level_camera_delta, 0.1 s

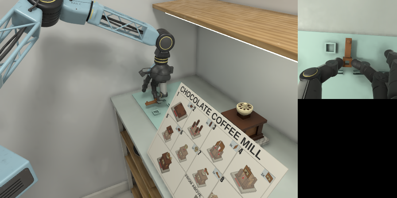R -4 579 950, -14 99 -2, -39 -3 92, 18, tips 0 -22 176, 30 97 176, 0 19 178, -30 106 171. Base. Camera 1438, -4 52 85, 100 8 0

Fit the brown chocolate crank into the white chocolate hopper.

R500500487500483500485t500512496i500500500m500483493r500501499 B500500500
